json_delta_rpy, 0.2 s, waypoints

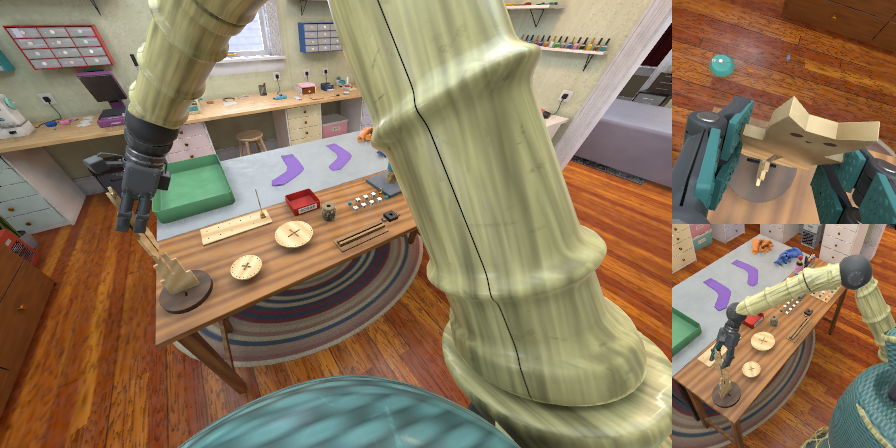R 662 307 319, -12 54 -83, 98 21 0, 55. Base. Camera 130 -25 667, 71 -22 -67, -30 -95 0

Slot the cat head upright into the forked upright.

{"arm": {"position": {"x": 0.5, "y": 0.9, "z": -6.2}, "rotation": {"roll": 0.0, "pitch": 0.0, "yaw": 0.5}, "grip": 0.37}, "base": {"forward": 0.1, "left": 0.0, "turn_left": 0.0}}
